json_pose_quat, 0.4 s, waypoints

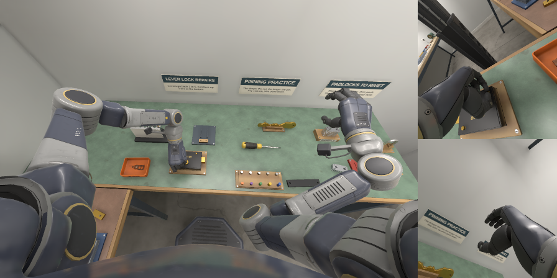R 479 -359 354, 77 -4 -64, 64 -3 77, 50, tips 15 14 124, 21 79 126, 4 79 125, -12 80 122, -28 82 109. L 389 169 36, 0 0 -100, 99 16 0, 0, tips 17 -36 106, 19 -55 108, 7 -45 63, -10 -43 57, -21 -42 51. Base. Head 3 58. Camera 103 3 739, 53 3 -85, 5 -100 0
{"right": {"position": [0.479, -0.359, 0.354], "rotation": [0.307, 0.658, 0.623, 0.290], "gripper": 0.050, "thumb": [0.015, 0.014, 0.124], "index": [0.021, 0.079, 0.126], "middle": [0.004, 0.079, 0.125], "ring": [-0.012, 0.080, 0.122], "little": [-0.028, 0.082, 0.109]}, "left": {"position": [0.389, 0.169, 0.036], "rotation": [0.001, 0.649, 0.761, -0.002], "gripper": 0.000, "thumb": [0.017, -0.036, 0.106], "index": [0.019, -0.055, 0.108], "middle": [0.007, -0.045, 0.063], "ring": [-0.010, -0.043, 0.057], "little": [-0.021, -0.042, 0.051]}, "base": [0.000, 0.000, 0.000], "head": [0.054, 1.012]}

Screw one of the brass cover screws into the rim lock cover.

{"right": {"index": [0.021, 0.080, 0.126], "little": [-0.027, 0.082, 0.109]}, "left": {"position": [0.387, 0.168, 0.035], "rotation": [-0.001, 0.867, 0.498, -0.003], "thumb": [0.017, -0.035, 0.106], "index": [0.019, -0.056, 0.108], "middle": [0.007, -0.045, 0.064], "ring": [-0.010, -0.043, 0.056]}}
